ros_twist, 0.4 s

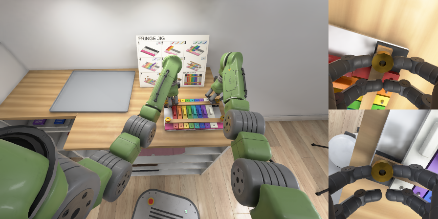R 683 -141 39, -1 0 -100, -63 78 0, 22, tips 18 -20 130, 18 18 131, -18 10 128, -18 -10 128. L 604 107 40, 0 0 -100, 86 52 0, 24, tips 18 19 131, 18 -21 132, -18 -7 129, -18 8 129. Base. Camera 105 18 657, 58 14 -81, 24 -97 0

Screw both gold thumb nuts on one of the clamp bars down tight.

right_twist: {linear: {x: 0.005, y: -0.038, z: -0.001}, angular: {x: -0.01, y: 0.00, z: -2.22}}
right_gripper: {position: 0.006}
right_thumb: {thumb_x: 0.000, thumb_y: 0.007, thumb_z: -0.002}
right_index: {index_x: 0.000, index_y: -0.012, index_z: -0.005}
right_middle: {middle_x: 0.000, middle_y: -0.007, middle_z: -0.003}
right_ring: {ring_x: 0.000, ring_y: 0.008, ring_z: -0.004}
left_twist: {linear: {x: -0.037, y: -0.004, z: -0.001}, angular: {x: -0.01, y: -0.01, z: -2.22}}
left_gripper: {position: 0.009}
left_thumb: {thumb_x: 0.000, thumb_y: 0.000, thumb_z: 0.000}
left_index: {index_x: 0.000, index_y: 0.003, index_z: -0.003}
left_middle: {middle_x: 0.000, middle_y: 0.000, middle_z: 0.000}
left_ring: {ring_x: 0.000, ring_y: 0.000, ring_z: 0.000}
cmd_vel: {linear: {x: 0.000, y: 0.000}, angular: {z: 0.000}}
